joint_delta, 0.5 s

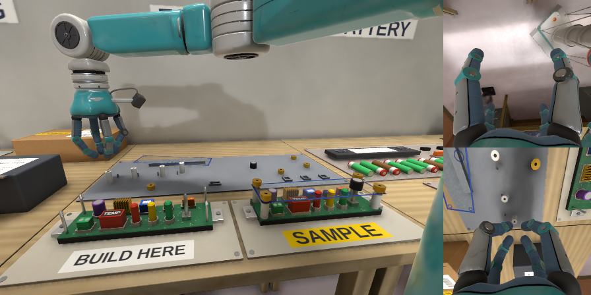R joints 88 33 -76 56 93 -87 -51, 593 -163 934, 0 0 -100, -3 100 0, 23, tips 0 -19 123, 18 0 123, 0 18 123, -18 0 123. L joints 88 103 -53 119 -59 108 -46, 312 399 1148, 0 0 -100, 0 -100 0, 126, tips 0 73 123, 73 0 123, 0 -73 123, -73 0 123. Torso joints 421. Base. Head -46 17. Camera 142 -66 1059, 67 -69 -29, -72 -70 0

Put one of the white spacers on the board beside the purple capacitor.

R494491498482493509491500t500501500i500500500m500500500r500500500 B500500500
